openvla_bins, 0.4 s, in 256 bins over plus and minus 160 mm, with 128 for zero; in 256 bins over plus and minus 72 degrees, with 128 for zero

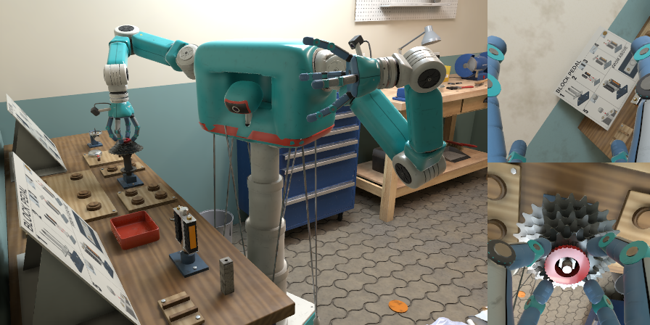R -411 -85 1366, 2 94 34, 6 -34 94, 46, tips 0 -30 123, 30 0 123, 0 29 123, -30 0 123. L 128 -158 762, -100 10 1, -2 -29 96, 126, tips 0 73 123, 73 0 123, 0 -73 123, -73 0 123. Base. Camera 1397, -2 -94 -34

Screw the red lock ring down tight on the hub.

128 128 128 128 126 127 89 128 130 128 126 128 128 128 126 128 129 128 128 128 128 128 128 128 128 255 128 128 128 128 128 128 128 128 128 128 128 128 128 128 128
